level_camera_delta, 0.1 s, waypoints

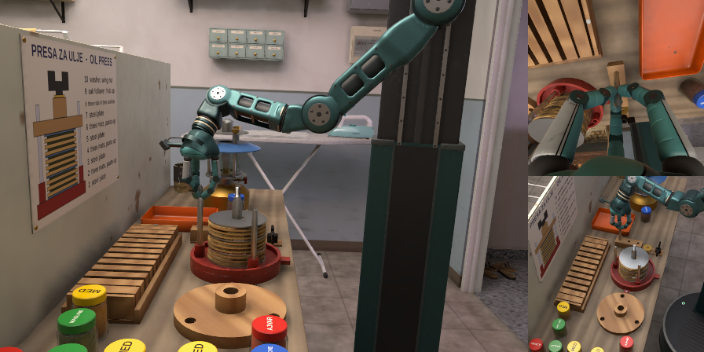R -154 274 1116, 0 100 0, 62 0 78, 4, tips 0 -8 151, 10 6 152, -10 6 152. Base. Camera 374, 1 20 98, 100 -4 0

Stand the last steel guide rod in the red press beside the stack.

R501478500501500501531t500528478i464479465m536479466 B500500500
